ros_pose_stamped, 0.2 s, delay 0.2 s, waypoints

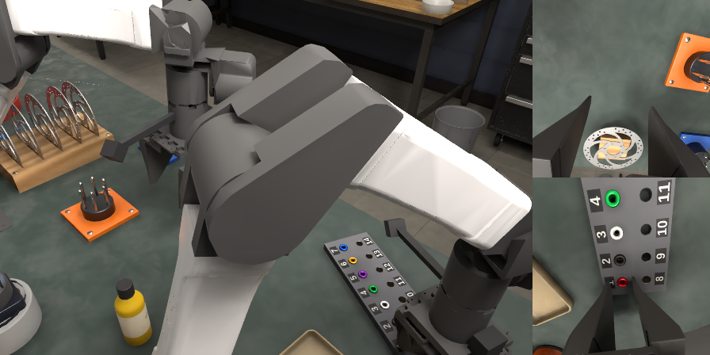R 359 -419 24, 0 1 -100, 94 -34 -1, 28. L 270 -32 107, -6 5 -100, 2 100 5, 75. Camera -11 -509 525, 58 55 -60, 69 -73 0
right_pose: {position: {x: 0.3594, y: -0.4192, z: 0.0240}, orientation: {x: -0.819, y: -0.573, z: 0.000, w: 0.004}}
right_gripper: {position: 0.0282}
left_pose: {position: {x: 0.2705, y: -0.0317, z: 0.1072}, orientation: {x: -0.010, y: -0.999, z: -0.024, w: 0.028}}
left_gripper: {position: 0.0750}

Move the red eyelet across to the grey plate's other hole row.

right_pose: {position: {x: 0.3595, y: -0.4192, z: 0.0241}, orientation: {x: -0.816, y: -0.578, z: -0.001, w: 0.005}}
right_gripper: {position: 0.0196}
